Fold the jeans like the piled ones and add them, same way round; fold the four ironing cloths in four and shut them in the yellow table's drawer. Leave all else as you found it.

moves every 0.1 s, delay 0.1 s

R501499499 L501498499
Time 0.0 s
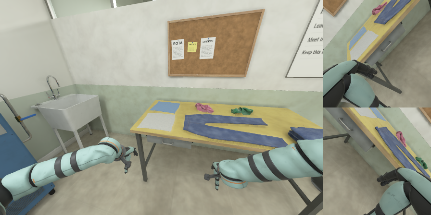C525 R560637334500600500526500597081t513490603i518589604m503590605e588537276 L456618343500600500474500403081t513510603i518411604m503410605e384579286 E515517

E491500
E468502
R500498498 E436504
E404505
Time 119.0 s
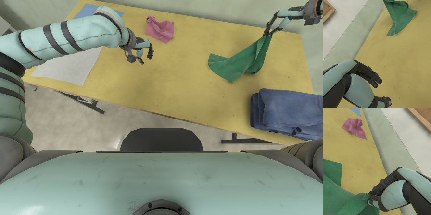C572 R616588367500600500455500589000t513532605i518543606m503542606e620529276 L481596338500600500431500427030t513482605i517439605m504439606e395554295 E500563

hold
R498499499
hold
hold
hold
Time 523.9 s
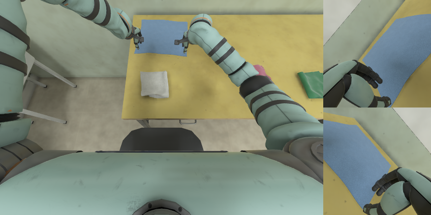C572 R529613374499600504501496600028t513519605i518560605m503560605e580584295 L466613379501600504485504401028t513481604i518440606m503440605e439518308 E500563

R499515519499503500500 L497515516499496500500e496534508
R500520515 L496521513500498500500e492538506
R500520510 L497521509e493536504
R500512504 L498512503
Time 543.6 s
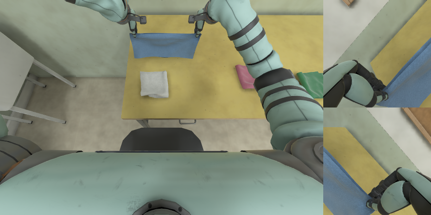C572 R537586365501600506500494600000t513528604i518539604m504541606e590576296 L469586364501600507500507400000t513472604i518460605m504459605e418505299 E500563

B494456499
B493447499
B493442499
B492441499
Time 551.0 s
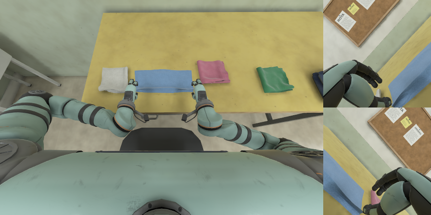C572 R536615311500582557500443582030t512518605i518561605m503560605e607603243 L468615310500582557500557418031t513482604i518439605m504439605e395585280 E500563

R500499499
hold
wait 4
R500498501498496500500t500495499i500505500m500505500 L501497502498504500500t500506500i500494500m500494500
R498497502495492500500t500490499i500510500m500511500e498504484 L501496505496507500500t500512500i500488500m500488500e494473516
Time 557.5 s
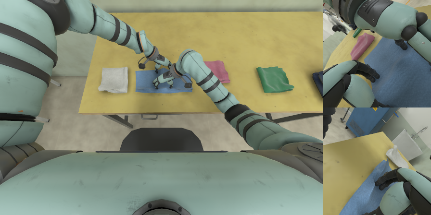C572 R501628321498600500400498499060t512502604i518574605m503575605e575605276 L501627345502600500400502499060t513498604i518426605m504425605e439534311 E500563

Rt501507500i500495500m500495500 Lt500493500i500505500m500505500
Rt501507501i500495500m500495500 Lt500493501i500505500m500505501
Rt500507501i500495500m500495500 Li500505500m500505501
Ri500495500m500495500 L499501499t500494500i500505500m500505500
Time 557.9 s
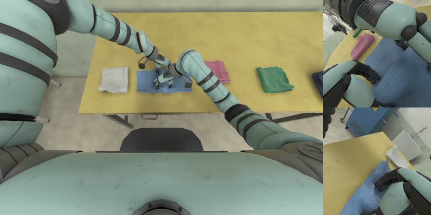C572 R501628321498600500400498499051t512506604i518569605m503570605e575605276 L501627345502600500400502499050t513493604i518431605m504430605e439534311 E500563

Ri500495500m500495500 L499501499t500495500i500505500m500505500
Ri500495500m500495500 Li500505500m500505500
Ri500495500m500495500 Lt500495500i500505500m500505500
Ri500495500m500495500 Li500505500m500505500
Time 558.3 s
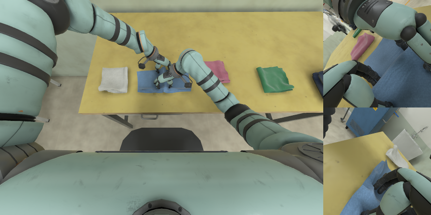C572 R501627321499600500400499499045t512507605i518564605m503564605e575605277 L501627345502600500400502499042t512490604i518437605m504435605e439534311 E500563

Rt501500500i500495500m500495500 Lt500495500i500505500m500505500
Ri500495500m500495500 Lt500495500i500505500m500505500
R500501499i500495500m500495500 Lt500495500i500506500m500505500
Ri500495500m500495500 Lt500495500i500506500m500505500
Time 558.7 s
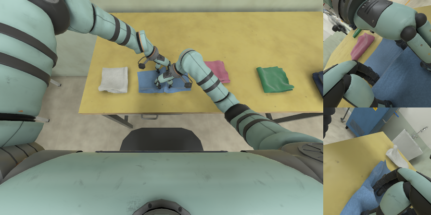C572 R501627321499600500400499499040t512506605i518559605m503559605e575605277 L501627345502600500400502499034t512488604i518442606m504441605e439534311 E500563

Ri500494500m500495500 L500500499t500494500i500506500m500505500
Ri500494500m500495500 Li500506500m500505500
Ri500494500m500495500 L499501500t500494500i500507500m500505500
Ri500494500m500495500 Lt500494500i500507499m500505500
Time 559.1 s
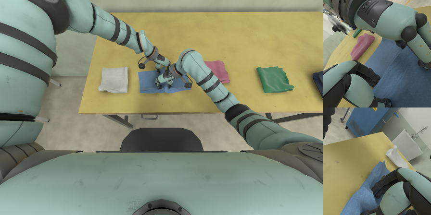C572 R501627321498600500400498499034t512506605i518553606m503553605e575605276 L501627345502600500400502499025t512484605i518447606m504447605e439533311 E500563

Ri500494500m500495500 Lt500494500i500508499m500505500
R500502500i500493500m501495500 Lt500494500i499508499m500505500
Ri500493499m501495500 Lt500493500i499507499m500505500
Ri500492498m500495500 L500500499t500493500i500507499m500505500
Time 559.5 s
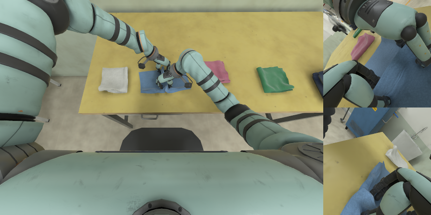C572 R501627321498600500400498499029t512506605i518547606m503548605e575605276 L501627345502600500400502499015t513480605i518453606m504452606e439533311 E500563

R501501499i500493498m500494500 Lt500492500i500507498m500506500
R501501499m500495500 L500501500t500491499m500506499
Rm500495500 Lt499491499m500506500
Rt501512499i500498499m500498499 Lt499495499m500501500
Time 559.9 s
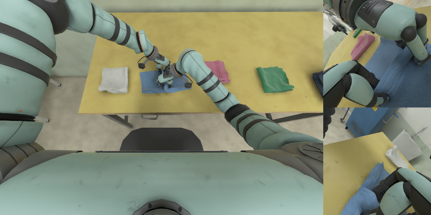C572 R501627321498600500400498499022t512506605i518539605m503542605e575605276 L501627345502600500400502499003t514475605i518460605m504459606e439533311 E500563

Rt502527496i498490495m500494497 Lt501482494i498510495m500505497
Rt503539489i497482489m501490494 Lt502470487i497518491m501509494
Rt504536487i496482488m501489494 Lt504462480i495522486m501512492
R500501499t503531487i497485490m502490495 Li494520488
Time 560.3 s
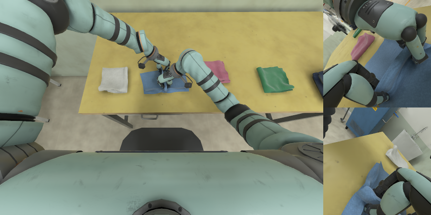C572 R501627321498600500400498499001t513521603i518533602m503537603e575605276 L501627345502600500400502499000t514474605i520462604m503460605e439533311 E500563

Li495522486
Rt503531487i497484489m501491495 Lm502511493
R501502499
L500501500
Rt503531487 L500502500
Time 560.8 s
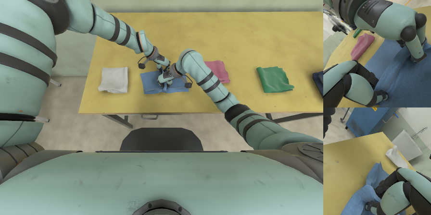C572 R501627321498600500400498499000t513523603i517534602m504535604e575605276 L501627345502600500400502499000t514472605i518460605m503461605e439533311 E500563

hold
R500501499
hold
R500502499
L499501499
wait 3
L500502500
R501501499
hold
R500502500
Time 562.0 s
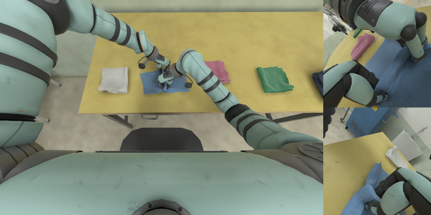C572 R501627321498600500400498499000t513523603i517535603m504535604e575605276 L501627345502600500400502499000t514472605i518460605m503461605e439534311 E500563

L499501499
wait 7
L500502500
hold
hold
L499501500
hold
hold
R501497499 L499497499
R501493499 L499492499
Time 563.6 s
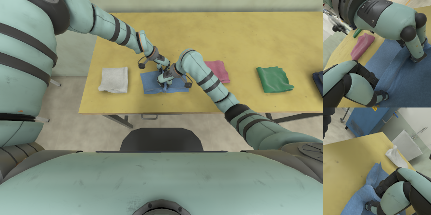C572 R501627321498600500400498499000t513523603i517535603m504535604e575605277 L501627345502600500400502499000t514472605i518460605m503461605e439534311 E500563

R500489499t503531486 L500488500
R500486498 L500486499
R500485498 L500485498
R500484499 L499485498500501500500
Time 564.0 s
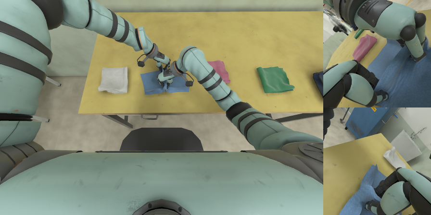C572 R501623321498600500400498499000t513524603i517535603m504535604e576603278 L501623344502600500400502499000t513472605i518460605m503461605e438530310 E500563

R500485499500501500500 L499485499
R500486499 L500486499
R500487499 L500488499
R500489499 L499489499501500500500
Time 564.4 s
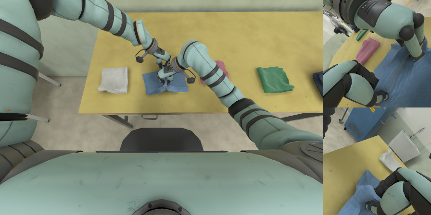C572 R501617321498600500400498500000t513524603i517535603m504535604e578600281 L501617344502600500400502500000t513472605i518460605m503461605e437525309 E500563

R500493499 L499493499
hold
L500498499
hold
R500498499 L500497499
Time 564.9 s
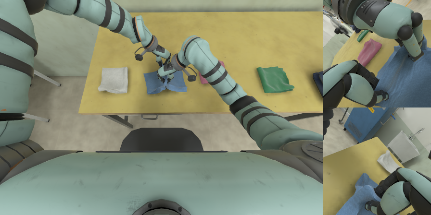C572 R501614321498600500400498500000t513524603i517535603m504535604e578599282 L501614344502600501400502500000t513472605i518460605m503461605e437522309 E500563

R500491499e497498503 L500491499
R500484499 L500484499
R500479499 L499479499
R500476499 L499477499
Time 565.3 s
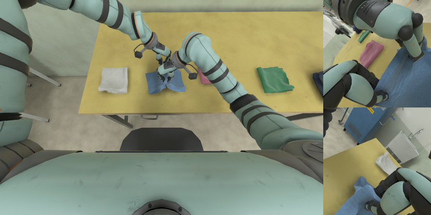C572 R501610321498600500400498500000t513524603i517535603m504535604e578598284 L501610344502600501400502500000t513472605i518460605m503461605e437520308 E500563

R499475499 L500476498
R499475499 L500474499
R500475499e500486512 L500474499
R500475499e499487511 L500476498
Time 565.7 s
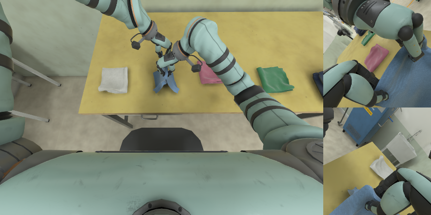C572 R501600321498600500400498500000t513524603i517535603m504535604e579591289 L501599344502600501400502500000t513472605i518460605m503461605e436512306 E500563

R500478499 L499478499
R500482499 L499482499
R500489499 L500489499
hold
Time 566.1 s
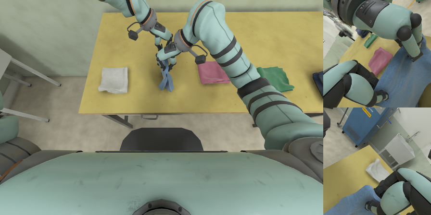C572 R501591321498600500400498500000t513524603i517535603m504535604e580585294 L501591344502600501400502500000t513472605i518460605m503461605e436506303 E500563

R499498499 L500498499
hold
hold
hold
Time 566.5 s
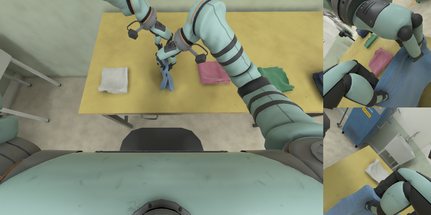C572 R501591321498600500400498500000t513524603i517535603m504535604e580585294 L501591344502600501400502500000t513472605i518460605m503461605e436505303 E500563

hold
hold
hold
hold
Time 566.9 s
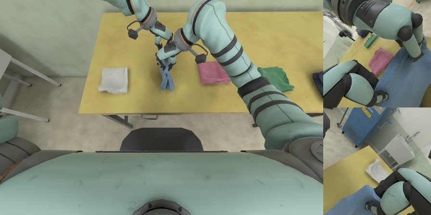C572 R501591321498600500400498500000t513524603i517535603m504535604e580585294 L501591344502600501400502500000t513472605i518460605m503461605e436505303 E500563

hold
hold
hold
hold
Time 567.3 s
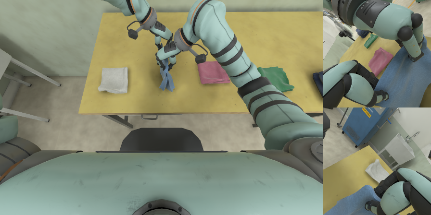C572 R501591321498600500400498500000t513524603i517535603m504535604e580585294 L501591344502600501400502500000t513472605i518460605m503461605e436505303 E500563

hold
hold
hold
hold
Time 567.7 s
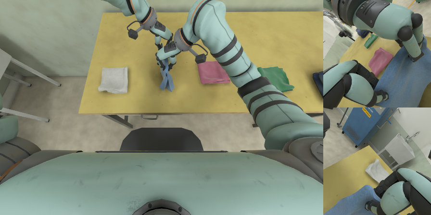C572 R501591321498600500400498500000t513524603i517535603m504535604e580585294 L501591344502600501400502500000t513472605i518460605m503461605e436505303 E500563

hold
hold
hold
R494498499500500502500 L493498499500500503500
R487497499500500505500 L486498499500500506500
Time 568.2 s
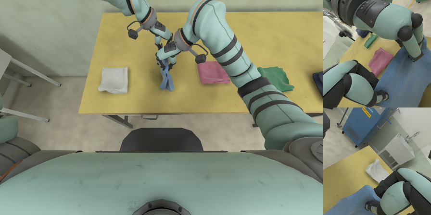C572 R501591321498600500400498500000t513524603i517535603m504535604e580585294 L500591344501600500400501500000t513472605i518460605m503461605e436505303 E500563

R483497498500500506500 L483497499500500508500
R481498498500500507500 L482497499500500509500
R481499499501500508500e483514494 L481498499500500510500e502495497
R480499499501500509500e482515493 L480499499500500510500e499497498
